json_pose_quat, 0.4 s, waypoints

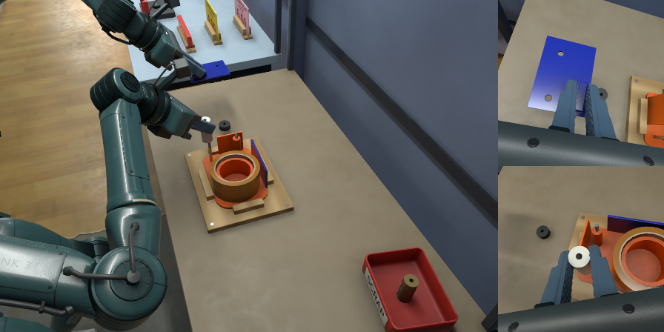R 495 28 123, 67 29 -69, 40 -92 0, 20. L 527 207 139, 68 -2 -73, 0 -100 2, 12. Base. Camera 391 -605 617, 21 69 -69, 95 -32 -3
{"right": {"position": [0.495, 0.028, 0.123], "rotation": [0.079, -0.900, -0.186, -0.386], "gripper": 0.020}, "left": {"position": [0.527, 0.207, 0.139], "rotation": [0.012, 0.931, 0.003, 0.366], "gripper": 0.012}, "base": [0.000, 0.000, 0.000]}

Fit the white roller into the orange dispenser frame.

{"right": {"position": [0.495, 0.029, 0.115], "gripper": 0.000}, "left": {"position": [0.527, 0.207, 0.138], "gripper": 0.000}}
